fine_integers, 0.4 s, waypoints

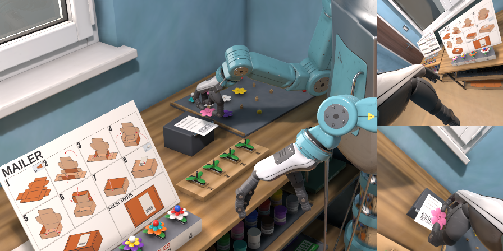R 423 -300 128, 0 -1 -100, 59 -81 0, 21, tips 17 22 106, 17 71 108, 6 44 65. L 409 387 293, 0 1 -100, -99 12 0, 96, tips 15 12 123, 21 -106 124, 4 -106 125. Base. Camera 654 1257 971, -9 -87 -49, -99 13 -4
42342,-30012,12828,29824,9664,-61,2081,1693,2194,10644,1728,7100,10785,645,4450,6513,40851,38717,29331,-20830,23456,61,9600,1521,1198,12310,2118,-10567,12423,410,-10621,12529,0,0,0

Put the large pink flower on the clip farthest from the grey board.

46468,-16289,14598,29466,10932,31,536,1708,2455,10548,1786,6680,10654,646,4452,6504,40850,38734,29350,-20829,23459,45,9600,1521,1198,12310,2118,-10567,12423,410,-10621,12529,9,15,-3
